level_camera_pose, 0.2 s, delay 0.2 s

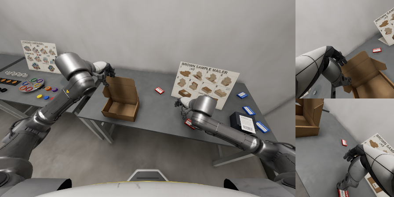R 207 569 369, 0 100 0, -20 0 98, 82, tips 11 2 134, 25 100 136, 7 100 135, -11 101 131. L -212 384 458, 5 98 20, -21 21 -96, 48, tips 13 -19 134, 25 -83 135, 7 -83 135, -11 -84 131. Base. Head 0 50. Camera 722, 0 77 64, 100 0 0
R552642342500600500480500598082t500500500i500500500m500500500r500500500 L447596365505598520479521404048t500500500i500500500m500500500r500500500 B500500500 E500500

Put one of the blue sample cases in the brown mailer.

R552642342500600500480500598083t500501500i500500501m500501500 L447596365505598520479521404049r500501500 B509381544
